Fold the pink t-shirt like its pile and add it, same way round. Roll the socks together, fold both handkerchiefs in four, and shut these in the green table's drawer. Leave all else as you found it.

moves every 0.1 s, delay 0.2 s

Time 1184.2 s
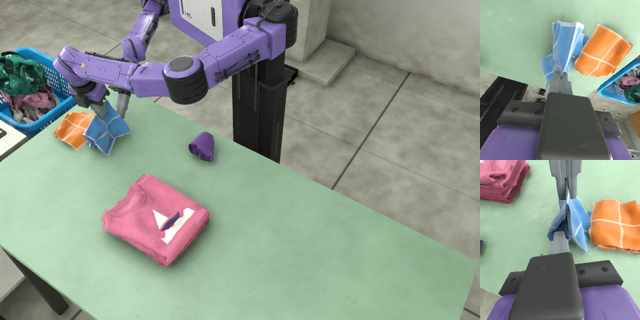C550 R399741503482559421403501523000e418714630 L391727495508598519407500536003e464661452

R498501493e498504493
Re499502496
hold
hold
hold
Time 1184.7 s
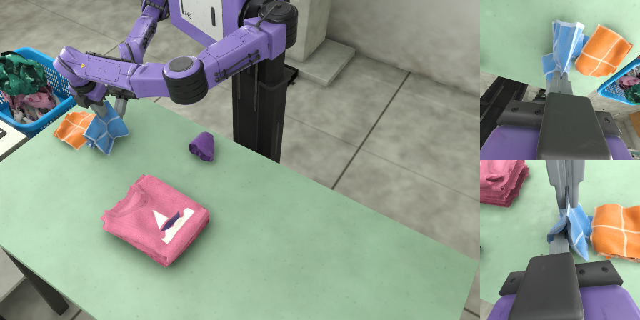C550 R398742500482559421403501523000e418716626 L391727495508598519407500536003e464661452

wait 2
R499500499
R498501497
R496501496
R495502495
R495502495
R496502495
R496502496
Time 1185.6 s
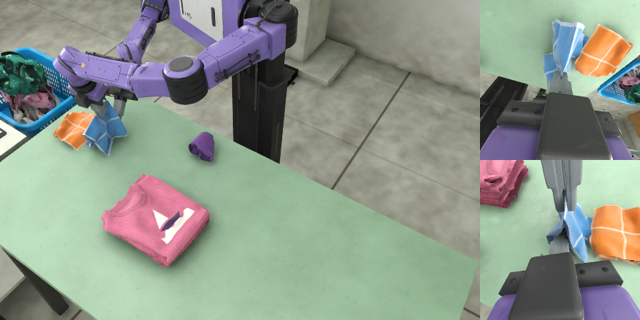C550 R397742498482559421403501523000e417717625 L391727495508598519407500536003e464661452

R497503498
R497504499
R496505500
R495507500
R495508501
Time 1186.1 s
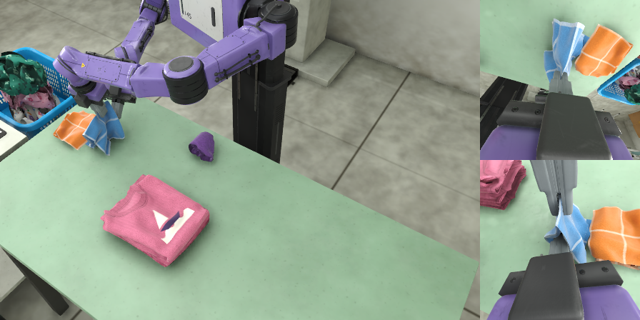C550 R395744497482559421403501523000e416717624 L391727495508598519407500536003e464661452

R496508501
R496508501
R496508501
R496507501
R496506502
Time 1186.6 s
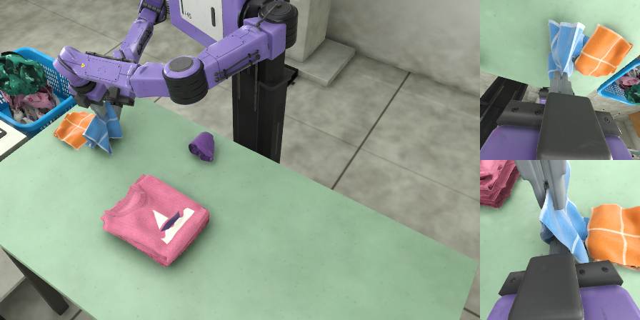C550 R393747497482559421403501523000e415716624 L391727495508598519407500536003e464661452

R497506502
hold
hold
R500500500
hold
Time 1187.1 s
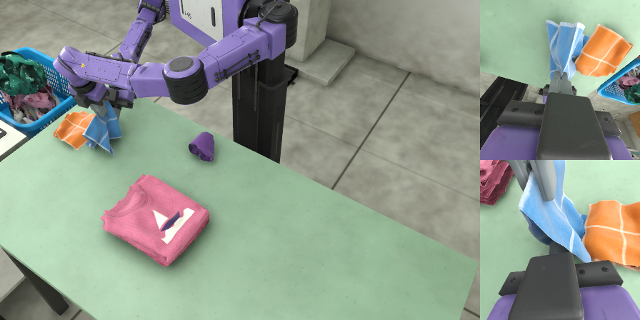C550 R392750498482558421403501523000e414716624 L391727495508598519407500536003e464661452

hold
hold
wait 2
R502500499500500501510
R503500499500500501516
R505500499
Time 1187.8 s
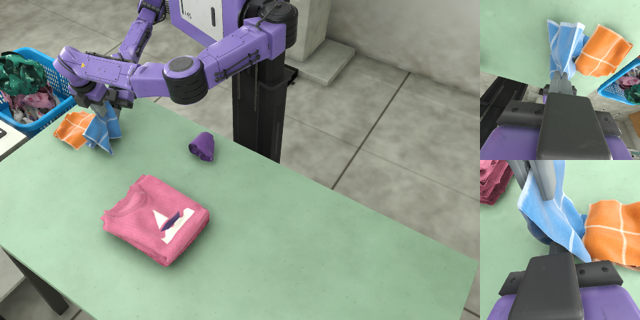C550 R392750498482559421403500523000e415716624 L391727495508598519407500536003e464661452

R505500499500500500524
R506500499
R507500499500500500532
R507500498
R507500498500500500508
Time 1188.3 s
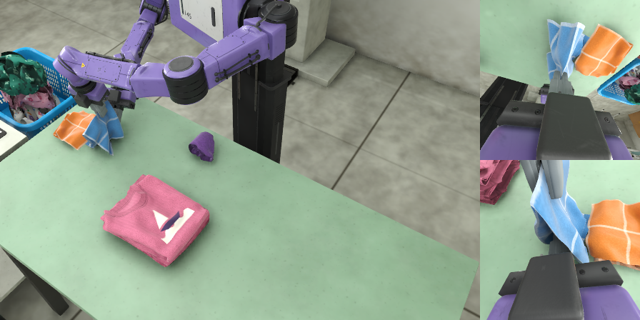C550 R394750497482558421403500523028e416717624 L391727495508598519407500536003e464661452

R506500498
R505500499
hold
hold
hold
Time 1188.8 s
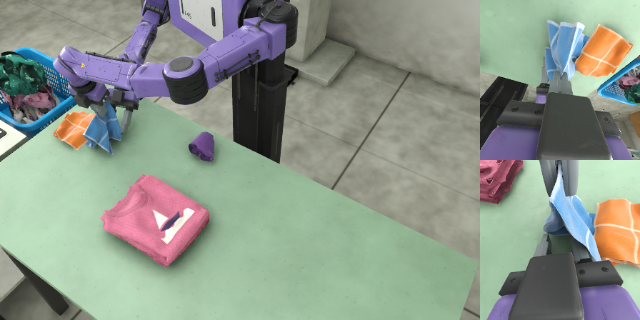C550 R397750497482558421403500523040e418718623 L391727495508598519407500536003e464661452

hold
R501500504
R503499508
R504499512
R505499513
R505499515
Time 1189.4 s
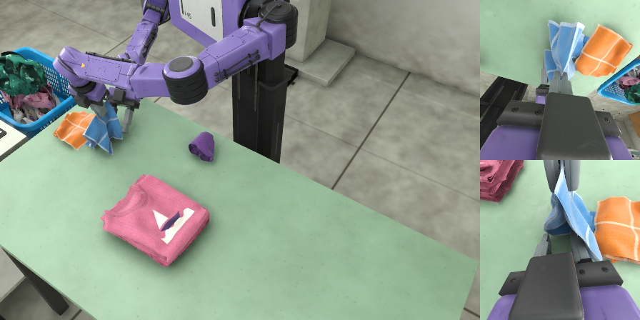C550 R398750499482558421403500523040e419717626 L391727495508598519407500536003e464661452

R506499516
R506499517
R505498518
R505498518
R505498517500500500508
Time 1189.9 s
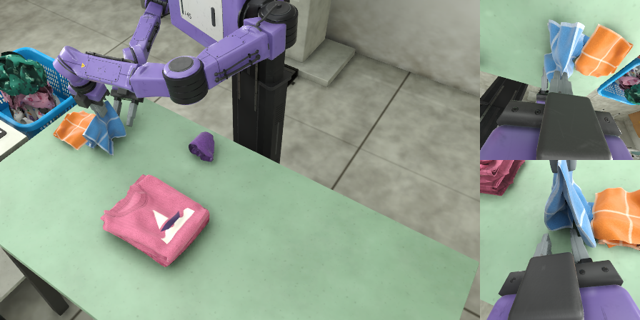C550 R400749506482558421403500523040e420712633 L391727495508598519407500536003e464661452

R504498515
R504498513500500500523
R503498513
R502497513500500500516
R501496512
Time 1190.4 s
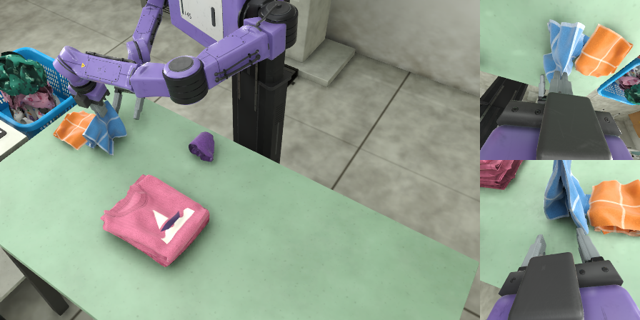C550 R402748513482558421403500522063e422707640 L391727495508598519407500536003e464661452

R501495511500500500515
R501495509
R501496508
hold
hold
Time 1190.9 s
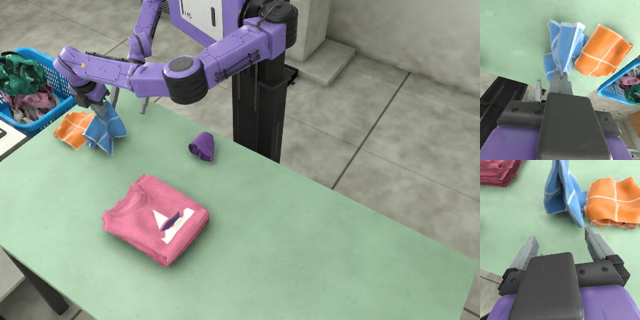C550 R402746518482558421403500522094e422702644 L391727495508598519407500536003e464661452

hold
L502500498
L504501496
L507502493
L508503491e508504492
L509503490
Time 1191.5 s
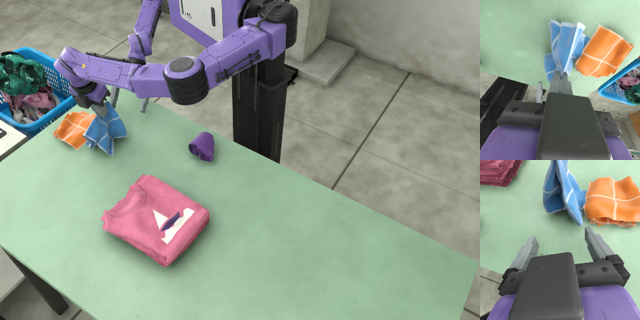C550 R402746519482558421403500522094e422702645 L393728494508598519407500536003e465661450

L509503490
L508503491
L506502492
hold
hold
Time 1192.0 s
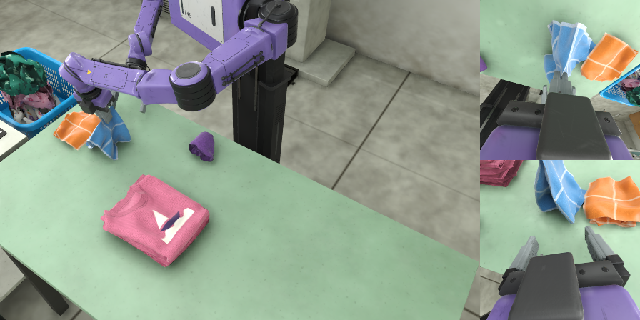C550 R402746519482558421403500522094e422701645 L396729490508598519407500536003e469662447

hold
L500500500
hold
R500500500500500500482
R499499500 L499499503
R498499499500500500469 L498498507
R497499498 L497498510
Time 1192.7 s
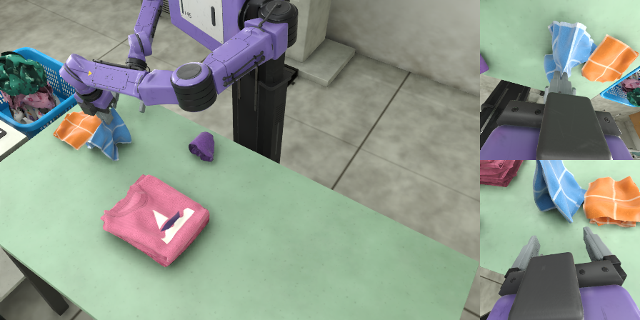C550 R402746519482558421403500523076e422701645 L396729489508598519407500536003e469662447

R496499497500500500482 L497497512
R496499497 L497497513e494501506
R496499496500500500496 L497496513
R496500494500501500500 L497497511
R496500492500501500496 L497498509
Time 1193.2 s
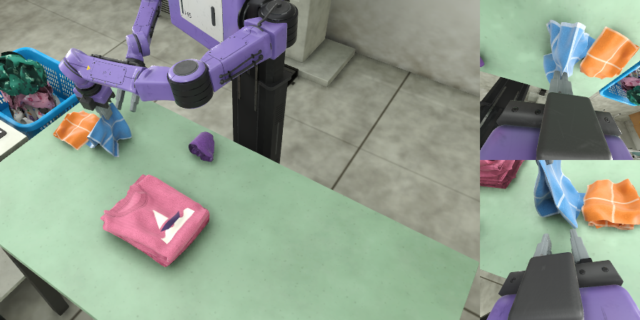C550 R401746517482558421403500523036e420702644 L395728494508598519407500536003e466661449

R495500490500502500500 L498499506
R496500489500503500496
R496500488500504500500
R496499488500504500496
R496499489500503500500
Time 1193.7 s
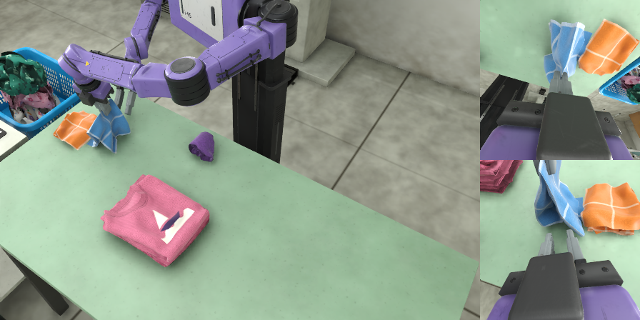C550 R399746513479558422403500526028e422707639 L394727497508598519407500536003e465661450

R497499491500502500500
R498500494
R499500498500501500500
hold
hold
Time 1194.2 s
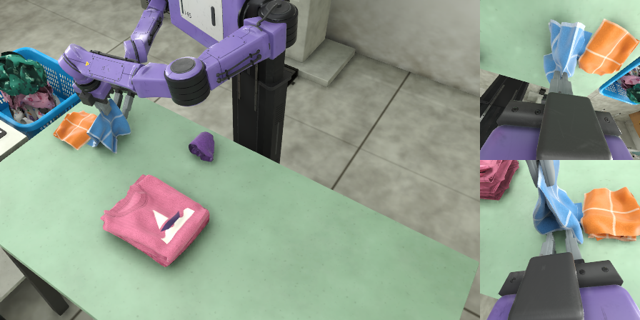C550 R397746509476558422404500529024e424711635 L394727497508598519407500536003e465661450

hold
R502501501
R504503502
R506504503
R507505504
R507505504
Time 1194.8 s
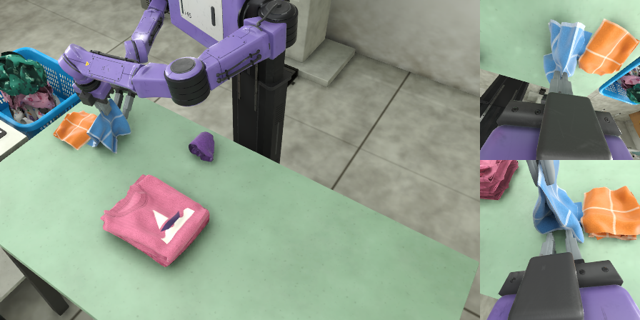C550 R398746510476558422404500529024e425711636 L394727497508598519407500536003e465661450

R506505503
R505504501e509503500
R504504500e510504498
R502503497
R500502495
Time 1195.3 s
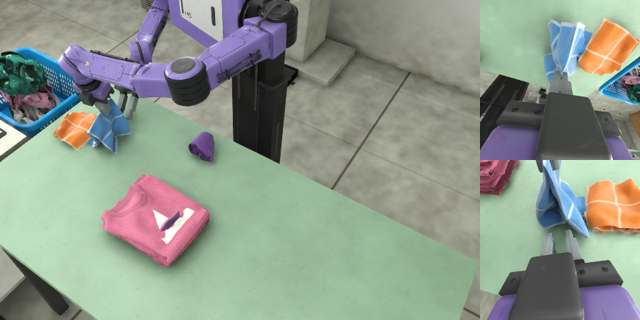C550 R401748511476558422404500529024e429711636 L394727497508598519407500536003e465661450

R498501492
R497501491e492505491
R496501490e488505491
R495501490e486504491
R495501490e489504491
